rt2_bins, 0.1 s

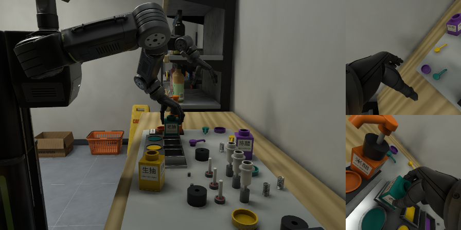R 479 -7 955, 2 -2 -100, 99 -15 2, 52, tips 13 6 105, 18 71 106, 3 70 106, -11 71 102, -23 67 92. L 662 131 1092, 1 0 -100, -92 40 -1, 81, tips 13 10 103, 18 -89 104, 3 -90 105, -11 -90 102, -24 -88 86. Base. Camera 275 -942 1217, 21 95 -24, 98 -22 0

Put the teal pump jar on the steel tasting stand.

0 128 128 128 128 128 128 100 128 117 129 128 134 128 128 132 129 128 129 128 128 128 128 128 128 128 128 128 128 0 128 128 128 128 128 128 128 128 128 128 128 128 128 128 128 128 128 128
